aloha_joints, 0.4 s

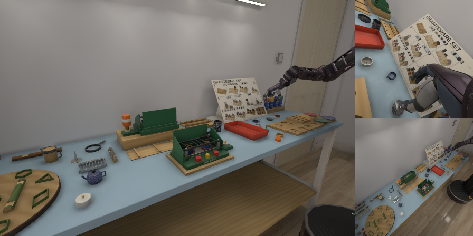R joints 3 56 -15 115 26 -71 53, 443 -329 136, 0 1 -100, 94 -34 0, 50, tips 12 8 104, 20 70 106, 5 71 105, -8 34 56, -18 32 50. Torso joints 753. Base. Camera 841 831 355, 17 -94 -29, -98 -18 -1
[0.057, 0.976, -0.263, 2.012, 0.456, -1.243, 0.920, 0.62, 0.012, 0.008, 0.104, 0.020, 0.070, 0.106, 0.005, 0.071, 0.105, -0.008, 0.034, 0.056, -0.018, 0.032, 0.050, 0.753, 0.000, 0.000, 0.000]

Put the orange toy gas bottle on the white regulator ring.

[-0.472, 1.232, 0.197, 2.081, 0.620, -1.075, 1.017, 0.62, 0.012, 0.008, 0.104, 0.020, 0.070, 0.106, 0.005, 0.071, 0.105, -0.008, 0.034, 0.056, -0.017, 0.032, 0.050, 0.753, 0.000, 0.000, 0.000]
